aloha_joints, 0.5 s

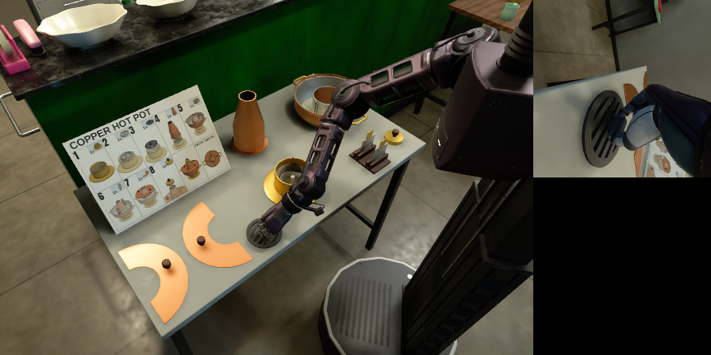R joints 55 10 -111 75 -2 -35 39, 486 86 781, 53 -15 -83, 27 96 0, 11, tips 13 23 104, 12 56 105, 5 37 56, -8 33 50, -18 33 45. Torso joints 762. Base. Camera 328 667 1694, 17 -64 -75, -97 -26 0
[0.954, 0.181, -1.931, 1.309, -0.039, -0.615, 0.677, 0.14, 0.013, 0.023, 0.104, 0.012, 0.056, 0.105, 0.005, 0.037, 0.056, -0.008, 0.033, 0.050, -0.018, 0.033, 0.045, 0.762, 0.000, 0.000, 0.000]

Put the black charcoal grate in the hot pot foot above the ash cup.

[1.038, 0.211, -1.958, 1.440, 0.031, -0.688, 0.674, 0.00, 0.014, 0.038, 0.100, 0.015, 0.040, 0.101, 0.005, 0.037, 0.054, -0.009, 0.034, 0.048, -0.018, 0.034, 0.044, 0.761, 0.000, 0.000, 0.000]
